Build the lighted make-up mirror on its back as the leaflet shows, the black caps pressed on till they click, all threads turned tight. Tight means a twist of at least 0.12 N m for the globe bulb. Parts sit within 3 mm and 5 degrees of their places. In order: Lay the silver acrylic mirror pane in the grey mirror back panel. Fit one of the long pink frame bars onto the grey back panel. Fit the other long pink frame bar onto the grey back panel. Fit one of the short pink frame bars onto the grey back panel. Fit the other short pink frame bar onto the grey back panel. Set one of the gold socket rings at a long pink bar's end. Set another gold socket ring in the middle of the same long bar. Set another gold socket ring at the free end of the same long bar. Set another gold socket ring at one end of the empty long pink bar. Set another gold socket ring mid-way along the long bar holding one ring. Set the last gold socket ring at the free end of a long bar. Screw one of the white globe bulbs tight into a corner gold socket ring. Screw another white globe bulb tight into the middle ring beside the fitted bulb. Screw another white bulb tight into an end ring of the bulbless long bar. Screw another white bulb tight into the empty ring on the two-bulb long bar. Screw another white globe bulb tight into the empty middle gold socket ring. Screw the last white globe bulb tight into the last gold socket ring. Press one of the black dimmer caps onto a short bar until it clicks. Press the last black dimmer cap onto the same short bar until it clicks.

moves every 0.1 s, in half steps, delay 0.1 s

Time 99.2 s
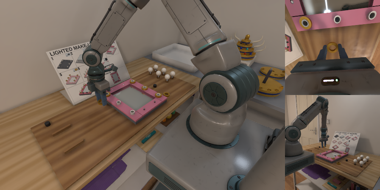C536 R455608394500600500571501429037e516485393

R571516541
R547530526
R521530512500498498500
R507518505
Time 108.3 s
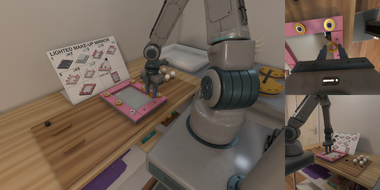C536 R509608403500600500570500429037e545471389

R421502421500498500500
R424504425
R442516441
R463528463
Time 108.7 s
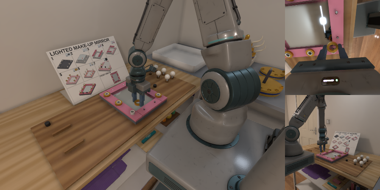C536 R493608388500600501571500429037e531471384

R484528483
R495518495
R500508500
hold
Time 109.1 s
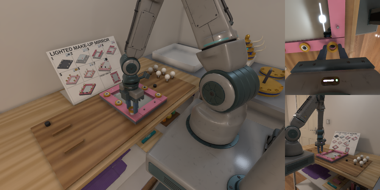C536 R490613384500600500571500429037e525474385

hold
hold
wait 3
R500502500
R500506500500502500500
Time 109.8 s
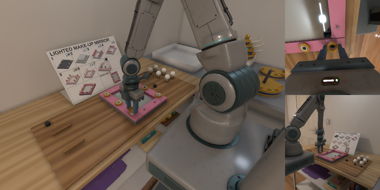C536 R490613384500600500571500429037e525474385

R500508500500516500500
R500508500500530500500
R498506500500540500500
R498506500500542500500
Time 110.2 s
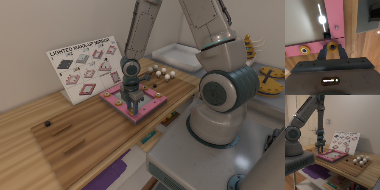C536 R490615385500600500560500420037e522474384

R500504500500542500500
R500502500500538500500
R500500500500524500500
hold
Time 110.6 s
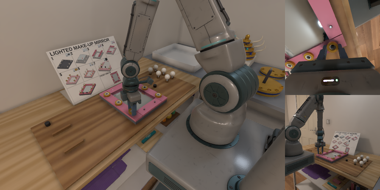C536 R489616385500600500538500408037e520474382

hold
R500508500
R500516500
hold
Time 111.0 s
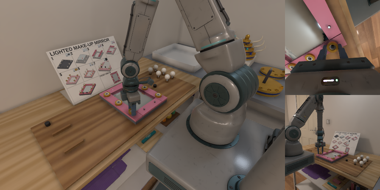C536 R489616385500600500535500406037e520474381

R500504500
hold
hold
R500500500500500500513
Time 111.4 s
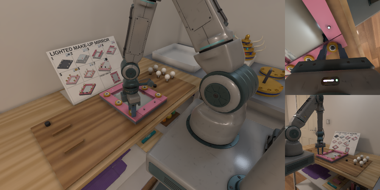C536 R489618385500600500535500406037e518475382

hold
hold
hold
R500494500
R500480500
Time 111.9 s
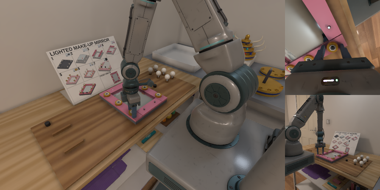C536 R489618385500600500535500406050e518475382

R502476500
R502486500
hold
hold
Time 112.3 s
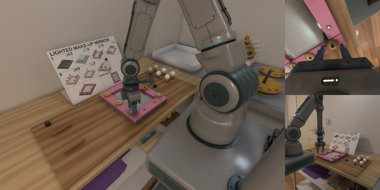C536 R490614384500600500535500406050e522473381

hold
R506468509
R515440523
R536440551e592472510
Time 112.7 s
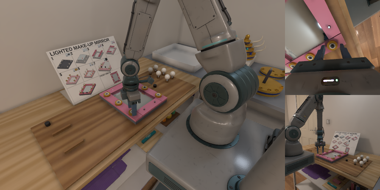C536 R490613385501600500535500406050e524472381

R552464576
R560486595
R565494598
R565500598
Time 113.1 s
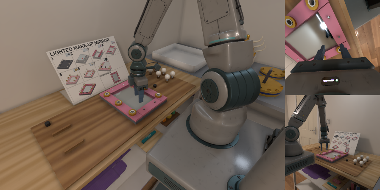C536 R499604399500600500535500406050e541469384

R565500598
R566500600
R565500598
R565500598500498500500
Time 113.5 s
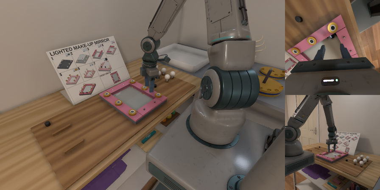C536 R512603418500600500535500406050e553471391

R565500598
R565500598
R565500596502500500500
R565500598e552534531
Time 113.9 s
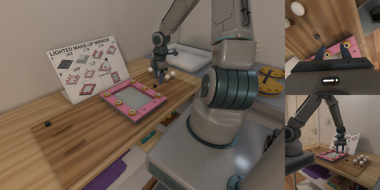C536 R527604441500600499536499407050e567478400

R565500598
R565500598
R563500597
R563498597
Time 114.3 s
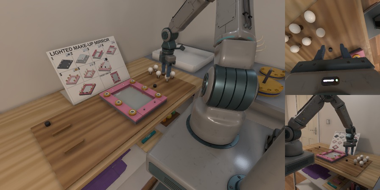C536 R539604458500600500536500407050e574484405

R562502595
R550514577502498500500
R537528553
R518528527
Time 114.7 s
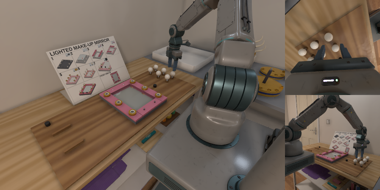C536 R552605477500600500536500407050e581496413

R507518511
R498508502
hold
R500502500
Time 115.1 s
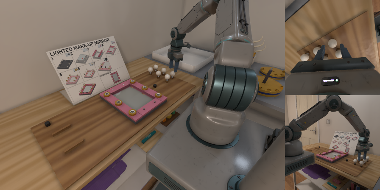C536 R554609480500600500536500407050e581498414

hold
hold
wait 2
R500522498
R500544498
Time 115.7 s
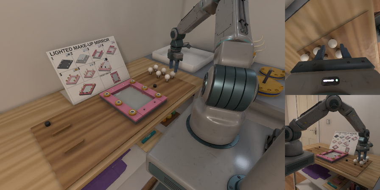C536 R554609480500600500536500407050e581498414

R500550498498500500500
R500534500
R500516500
hold
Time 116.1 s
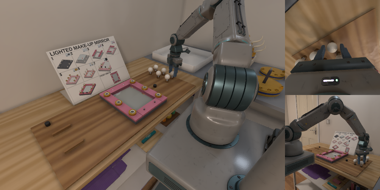C536 R554618479500600499536499407050e581503417

hold
R500500500500500500481
hold
hold
